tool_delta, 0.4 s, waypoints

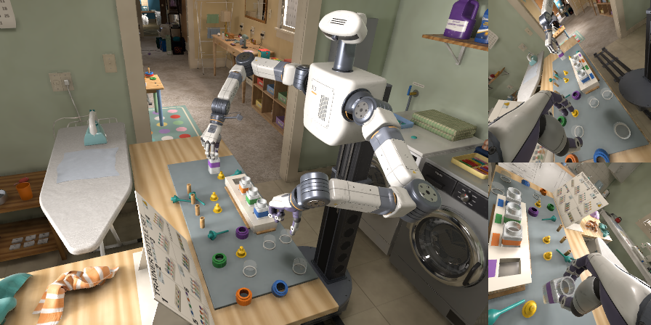R -113 710 1287, -1 100 1, -36 0 -93, 30, tips 14 22 124, 24 68 126, 6 67 125, -10 41 57, -22 41 51. L 149 639 741, 0 100 0, 50 0 -86, 50, tips 15 -14 125, 24 -79 126, 6 -79 126, -10 -40 66, -21 -39 59. Base. Camera 866, 2 50 86, 100 -4 0

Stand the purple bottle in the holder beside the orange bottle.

R599504489500501498485t502522494i498487497m500491497r500502499l500500500 L500500500500500500501t500501500i500500500m500499500r500499499l500500500 B500500500
